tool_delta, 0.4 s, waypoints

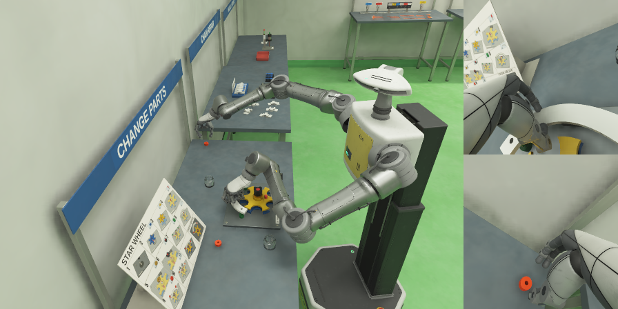R -206 996 1685, 0 100 -1, -98 0 19, 46, tips 13 20 134, 25 82 135, 7 82 135, -11 43 71. L -38 1016 1112, -3 100 2, 91 1 41, 11, tips 17 -33 122, 19 -71 123, 7 -49 67, -11 -46 60. Base. Camera 1070, -3 56 83, 100 5 0

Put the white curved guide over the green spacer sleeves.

R500500500t500500500i500500500m500499500r500500500 L500500508500500500489t508474489i504527486m500501501r500501501 B500500500
